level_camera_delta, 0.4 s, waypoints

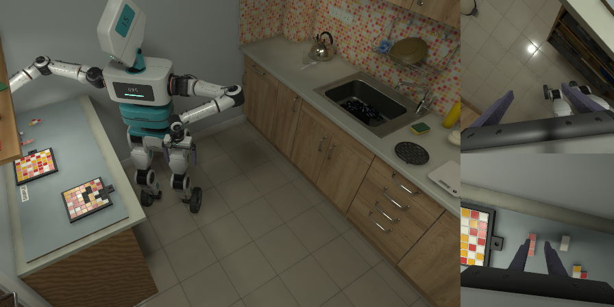R -1200 1189 1285, 1 100 -1, -59 1 81, 38. L -241 1150 1059, 0 100 0, -99 0 15, 128. Base. Camera 1256, 1 72 70, 100 -1 0

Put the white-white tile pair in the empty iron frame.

R447507560501499501500 L500500500 B500500500
